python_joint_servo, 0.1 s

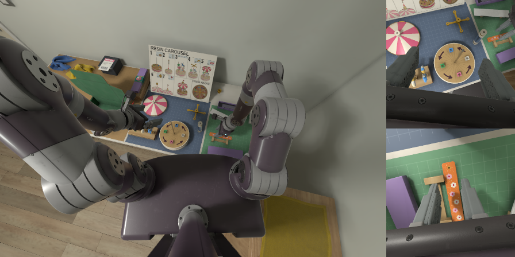R joints 6 45 44 96 114 19 -16, 359 -155 51, 8 29 -95, 97 -25 0, 33. L joints 28 -8 33 142 101 39 15, 330 173 323, 54 -42 -73, -64 -76 -3, 94. Torso joints 855. Base. Camera 2 -2 888, 42 -1 -91, -2 -100 0
right.servo_j([0.112, 0.789, 0.772, 1.670, 1.981, 0.334, -0.283])
right.gripper.move(0.033)
left.servo_j([0.484, -0.138, 0.581, 2.485, 1.759, 0.684, 0.262])
left.gripper.move(0.094)
torso.move(0.855)
base.move(0.000, 0.000, 0.000)

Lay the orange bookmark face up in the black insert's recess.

right.servo_j([-0.006, 0.810, 0.777, 1.623, 2.056, 0.299, -0.236])
